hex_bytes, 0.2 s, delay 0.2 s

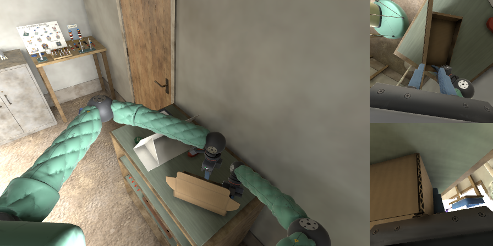R 275 1097 538, -24 77 -59, 93 0 -37, 9. L 144 828 559, 0 100 -1, 44 1 90, 34. Base. Camera 1135, 3 68 73, 100 -4 0

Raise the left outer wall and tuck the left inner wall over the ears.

800800800800800800FFF7D97BD8127FE8077E0B20800800800
